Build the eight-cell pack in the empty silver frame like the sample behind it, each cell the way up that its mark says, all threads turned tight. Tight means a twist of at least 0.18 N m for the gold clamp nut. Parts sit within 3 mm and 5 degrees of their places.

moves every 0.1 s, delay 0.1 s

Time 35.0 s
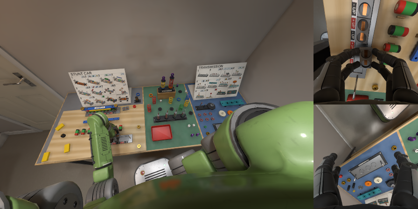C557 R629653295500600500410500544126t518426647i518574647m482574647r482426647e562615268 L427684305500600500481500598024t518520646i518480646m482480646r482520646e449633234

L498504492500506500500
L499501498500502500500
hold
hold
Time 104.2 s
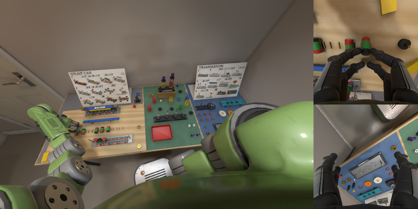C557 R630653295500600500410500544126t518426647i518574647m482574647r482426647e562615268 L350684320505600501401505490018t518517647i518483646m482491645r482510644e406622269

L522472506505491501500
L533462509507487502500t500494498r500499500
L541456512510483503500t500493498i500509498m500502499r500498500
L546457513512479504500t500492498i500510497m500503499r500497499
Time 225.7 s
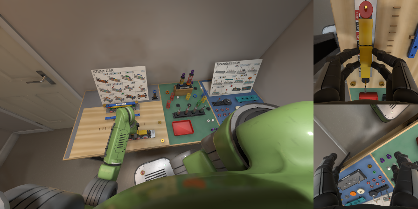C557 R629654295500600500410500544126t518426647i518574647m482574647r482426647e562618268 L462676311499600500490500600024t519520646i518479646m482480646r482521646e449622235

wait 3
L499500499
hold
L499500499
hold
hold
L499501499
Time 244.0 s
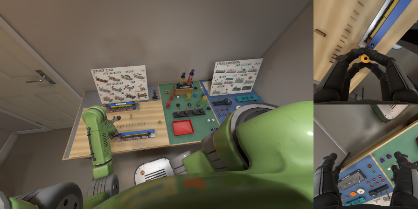C557 R629653295500600500410500544126t518426647i518574647m482574647r482426647e562617268 L430669307500600500563500423000t519501644i518493648m482495646r482504646e448634237

L500503499e501500499
L500504499e501499498
L499505499e501500498
L499505498e501501499
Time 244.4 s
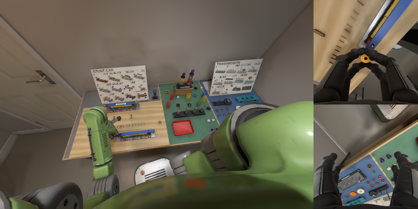C557 R629653295500600500410500544126t518426647i518574647m482574647r482426647e562617268 L430671307500600500563500423000t519501644i518493648m482495646r482504646e448635237

L500504499e501500499
L500502499e501500499
Le500500500
Lt499485491i500531480m500528483r500472483
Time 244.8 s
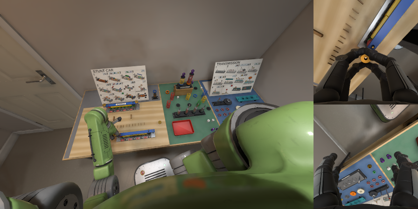C557 R629653295500600500410500544126t518426647i518574647m482574647r482426647e562617268 L430673307500600500563500423000t519501644i518493648m482495646r482504646e448635236

Lt499486492i500530482m500526485r500474484
Lt499485492i500530481m500527484r500473484
L499501499500512500500
L499501499500533500500
L500500499500547500500
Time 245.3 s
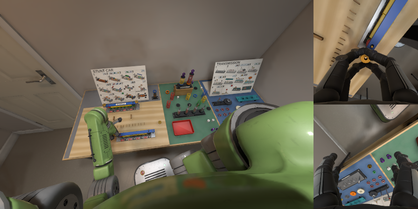C557 R629653295500600500410500544126t518426647i518574647m482574647r482426647e562617268 L430673307500600500552500414000t519501644i518494648m482495646r482505646e448635236

L500500499500552500500t499484490i500533478m500530481r500469480
L499500499500553500500t499482488i500536475m500533478r500466477
L499500499500552500500t499480487i500539473m500535476r500465475
L500500499500552500500
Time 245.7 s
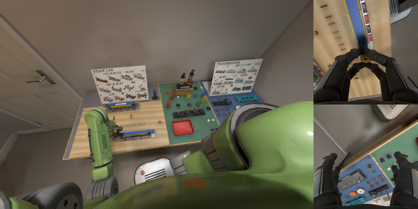C557 R629653295500600500410500544126t518426647i518574647m482574647r482426647e562617268 L430673307500600500476500403000t519500644i518492648m482495646r482505646e448632235

L500500499501553500500t499481488
L499500499500552499500
L499500499500552500500
L500500499500552500500
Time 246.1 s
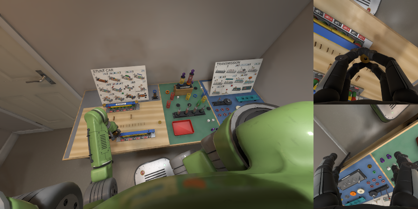C557 R629653295500600500410500544126t518426647i518574647m482574647r482426647e562617268 L430673307500600500414500449000t519500644i518492648m482495646r482505646e449629234

L500500499500552500500
L499500499500553500500
L499499499500553500500
L499499499501552500500
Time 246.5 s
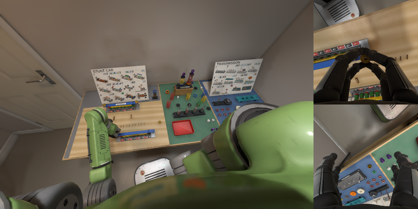C557 R629653295500600500410500544126t518426647i518574647m482574647r482426647e562617268 L430673307500600500404500527000t519500644i518492648m482495646r482505646e449625234

L499500499501552500500
L499500499500553500500
L499499499500553500500
L499499499500552500500
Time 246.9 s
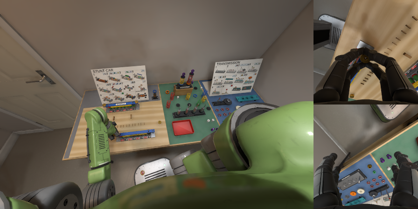C557 R629653295500600500410500544126t518426647i518574647m482574647r482426647e562617268 L430673307500600500452500588000t519500644i518492648m482495646r482505646e449622233

L499500499500552500500
L499500499501553500500e500497498
L499499499501553500500
L499499499500552500500e500499500
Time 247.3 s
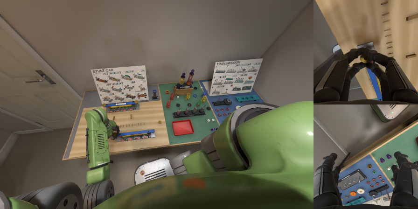C557 R629653295500600500410500544126t518426647i518574647m482574647r482426647e562617268 L430673307500600500529500596000t519500644i518492648m482495646r482505646e449619233

L499500499500552500500e500501500
L499500499500552500500e500501500
L499499499500553500500e500501500
L499499499500541500500
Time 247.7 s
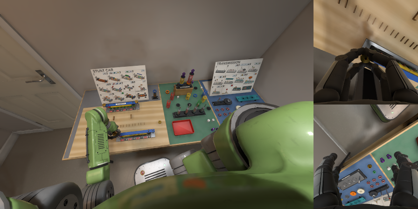C557 R629652295500600500410500544126t518426647i518574647m482574647r482426647e562617268 L430672307500600499589501546000t519500644i518492648m482495646r482505646e449618233

L499500499500519499500
hold
L499499499501500500500
hold
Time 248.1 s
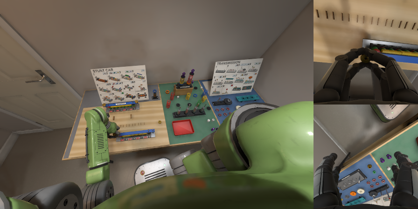C557 R629652295500600500410500544126t518426647i518574647m482574647r482426647e562617268 L430672307500600500598500521000t519500644i518492648m482495646r482505646e449618233

L500500500500500500500
hold
Lt499483490i500536476m500531480r500467479
Lt499486491i500533478m500528482r500471481
Lt499496497i500519488m500514491r500485491
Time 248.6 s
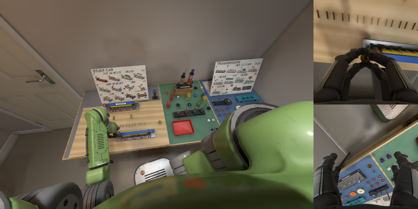C557 R629652295500600500410500544126t518426647i518574647m482574647r482426647e562617268 L430672307500600500598500521000t519500644i518492648m482495646r482505646e449618233

Lt499509502i500501497m500497499r500503499
Lt499514503i500492499m500491500r500509500
L499499499m500492501
Lr500507501
hold
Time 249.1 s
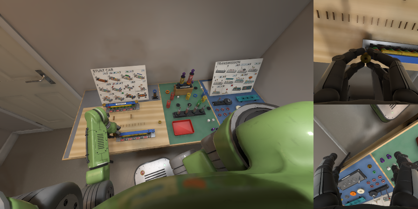C557 R629652295500600500410500544126t518426647i518574647m482574647r482426647e562617268 L430672307500600500598500521007t518512646i518489646m482489646r482511646e449618233

Li500499500r500501500
hold
hold
L500499499500487500500
L500497499500464500500
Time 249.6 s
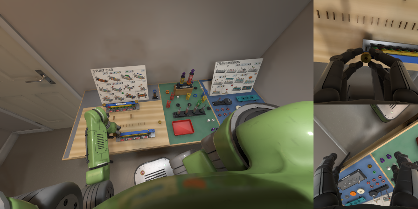C557 R629652295500600500410500544126t518426647i518574647m482574647r482426647e562617268 L430672307500600500597500523012t518514646i518486646m482486646r482514646e449618233

L500497500500449500500
L500499500500445500500
L499500499500444500500
L499500499500443500500
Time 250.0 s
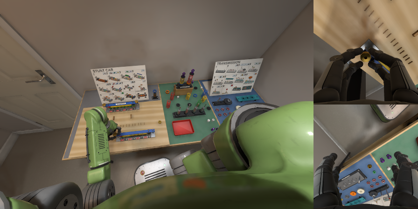C557 R629652295500600500410500544126t518426647i518574647m482574647r482426647e562617268 L430671307500600500555500584012t518514646i518486646m482486646r482514646e449621233

L499500499500444500500
L500500499500444500500
L500500499500444500500
L499500500500444500500
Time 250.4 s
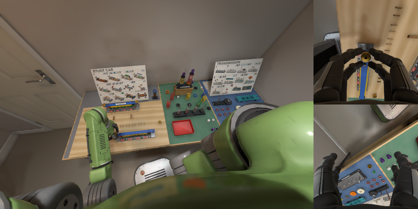C557 R629652295500600500410500544126t518426647i518574647m482574647r482426647e562617268 L430671307500600500472500596012t518514646i518486646m482486646r482514646e449625234

L499500500500444499500
L500500499500444499500
L500500499499443500500
L500500499499443500500
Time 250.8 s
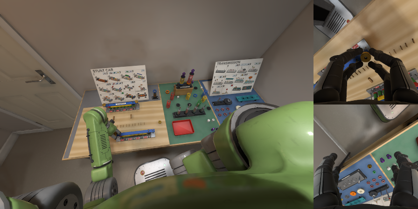C557 R629652295500600500410500544126t518426647i518574647m482574647r482426647e562617268 L430671307500600500409500542012t518514646i518486646m482486646r482514646e448630235

L499500499500444500500e500502501
L499500499500444500500e500498499
L499499499500444500500e500499500
L500500499500444500500e500500500
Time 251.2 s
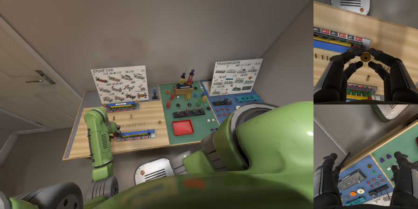C557 R629653295500600500410500544126t518426647i518574647m482574647r482426647e562617268 L430672307500600500409500458012t518514646i518486646m482486646r482514646e448632235

L500500499500444500500e500500500
L499500499500443499500e500500500
L499500500500443500500e500500500
L499499500500444500500e500500500
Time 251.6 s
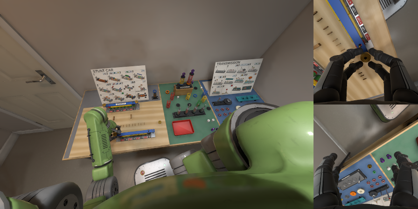C557 R629653295500600500410500544126t518426647i518574647m482574647r482426647e562617268 L430672307500600500472500404012t518514646i518486646m482486646r482514646e448632235

L500500499500444500500e500500499
L500501499500443500500
L499502499500443500500
L499502499501444500500
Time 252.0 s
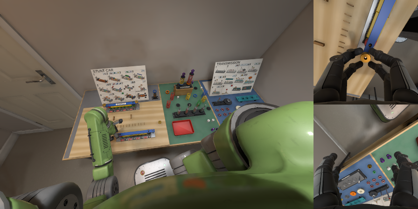C557 R629653295500600500410500544126t518426647i518574647m482574647r482426647e562617268 L430672307500600500555500416012t518514646i518486646m482486646r482514646e448633236

L500502499500457500500
L500501499500480500500
L499500500500495500500t500496500i500505500m500505500r500496500
hold
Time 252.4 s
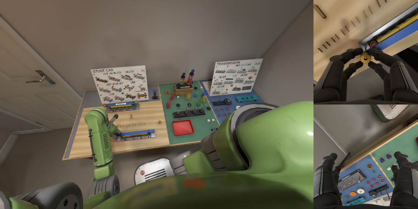C557 R629653295500600500410500544126t518426647i518574647m482574647r482426647e562617268 L430673306500600500588500453012t518514646i518486646m482486646r482514646e448636236

L500499499t500496500m500505500r500496500
Lt500496500i500505500m500505500r500495500
Lt500496500i500505500m500505500r500495500
L499500499t500496500i500505500m500505500r500495500
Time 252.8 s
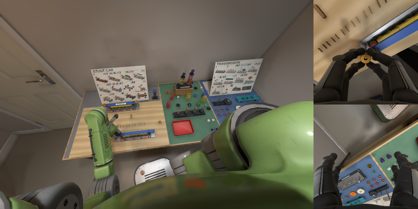C557 R629653295500600500410500544126t518426647i518574647m482574647r482426647e562617268 L430673307500600500588500453001t518509646i518492647m482492647r482509647e448636237

Lt500499500i500501499m500502499r500499499
Lt500490495i500515492m500516492r500485492
L500500499500512500500t500482490i500526485m500526484r500474485
L500500499500533500500t500482490i500527485m500527484r500474485
L500500499500547500500t500483491i500525486
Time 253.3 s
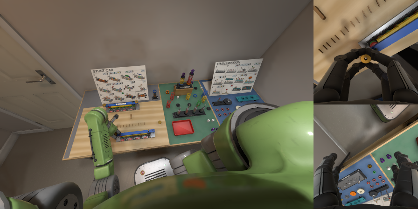C557 R629653295500600500410500544126t518426647i518574647m482574647r482426647e562617268 L430673307500600500585500447000t519506646i518495646m482495646r482506646e448636236

L500499499501551500500t500482491i500527485m500527484r500474485
L499499499501552500500t500480489i500530482m500530481r500470482
L499500499500553500500t500478487i500533478m500533478r500467479
L500499499500552500500t500477485i500534476m500534476r500466477
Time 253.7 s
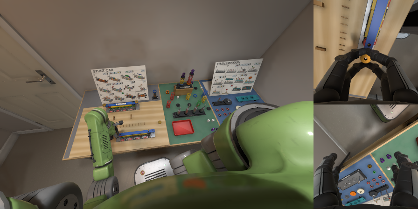C557 R629653295500600500410500544126t518426647i518574647m482574647r482426647e562617268 L430673307500600500525500403000t519505646i518495646m482496646r482506646e448633235

L500499499500552500500
L499500499500552500500t499477486
L500499499500553500500
L500499499500552500500
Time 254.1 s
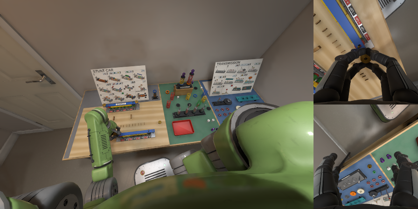C557 R629653295500600500410500544126t518426647i518574647m482574647r482426647e562617268 L430673307500600500448500414000t519504645i518495646m482496646r482505646e449630234

L499499499500552500500
L499499499500552500500
L500499499501553500500t500478486
L500499499501553500500
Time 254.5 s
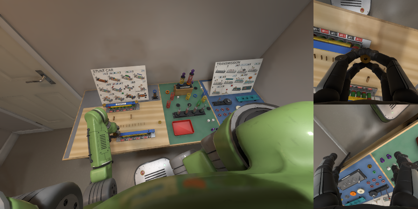C557 R629653295500600500410500544126t518426647i518574647m482574647r482426647e562617268 L430673307500600500403500477000t518504645i518495646m482496646r482505646e449627234

L499499499500552500500
L499499499500552500500
L499499499500552500500
L499499499500552500500
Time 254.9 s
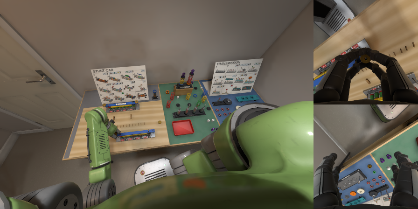C557 R629653295500600500410500544126t518426647i518574647m482574647r482426647e562617268 L430673307500600500416500554000t519504645i518495646m482496646r482505646e449623233

L500499499501553500500
L499499499501553500500
L499499499500552500500
L499499499500552500500e500498500
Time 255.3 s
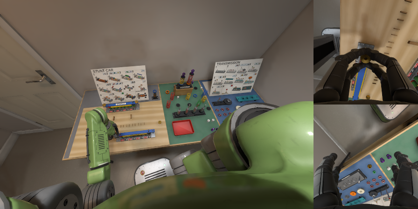C557 R629653295500600500410500544126t518426647i518574647m482574647r482426647e562617268 L430673307500600500480500598000t519504645i518495646m482496646r482505646e449620233

L500499499501552500500
L499499499501552500500e500500499
L499499499500553500500
L500499499500553500500
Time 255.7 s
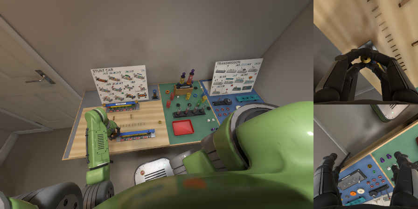C557 R629652295500600500410500544126t518426647i518574647m482574647r482426647e562617268 L430672307500600500556500583000t519504645i518495646m482496646r482505646e449618232

L500499499500552500500
L499499499500540500500
L499499499500519500500
L500499499500505500500t500480488i500531480m500531480r500469481
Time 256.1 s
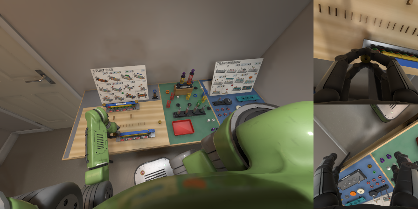C557 R629652295500600500410500544126t518426647i518574647m482574647r482426647e562617268 L430672307500600500597501525000t519504645i518495646m482496646r482505646e449615232

Lt500484491i500525485m500525485r500475486
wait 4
L500499499
hold
hold
Lt499486492i500523487m500522487r500478487
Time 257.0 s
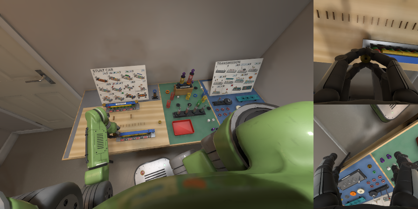C557 R629652295500600500410500544126t518426647i518574647m482574647r482426647e563617268 L430672307500600499598501521000t519505645i518495646m482496646r482506646e449615232

Lt499495497i500511494m500510494r500489494
Lt499505500i500497499m500496499r500503499
Lt500509501i500491501m500491501r500508501
Li500492501
Li500493501m500493501r500506501
hold
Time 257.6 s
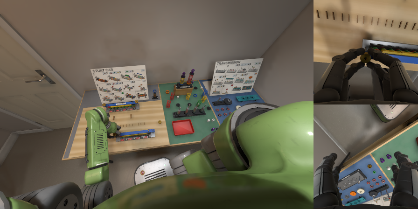C557 R629652295500600500410500544126t518426647i518574647m482574647r482426647e562617268 L430672307500600500598501521007t518513646i518489646m482489646r482511646e449615232

Lm500499500
hold
hold
L500499499500487499500
L500497499500464500500
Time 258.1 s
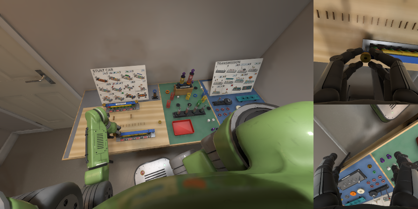C557 R629652295500600500410500544126t518426647i518574647m482574647r482426647e562617268 L430672307499600500598501521012t519514647i518486647m482486647r482514646e449615232

L499497499500449500500
L499498500500445500500
L499499500500444500500
L499499499500444500500
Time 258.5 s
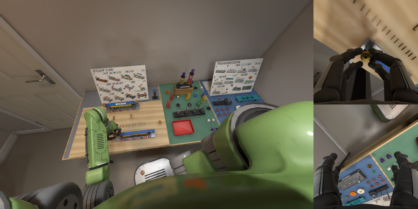C557 R629652295500600500410500544126t518426647i518574647m482574647r482426647e562617268 L430671307500600500563500577012t519514647i518486647m482486647r482514646e449618233

L500500499500443500500
L500500499500443500500
L499500500500444500500
L499500500500444500500
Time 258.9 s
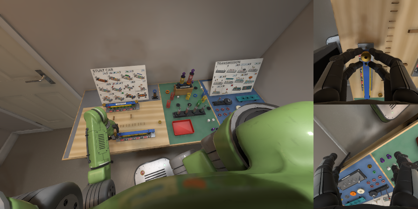C557 R629652295500600500410500544126t518426647i518574647m482574647r482426647e562617268 L430671306500600500482500598012t519514647i518486647m482486647r482514646e449623233

L500500499499444500500
L500500499499444500500
L499500499500444500500
L499500499500444500500
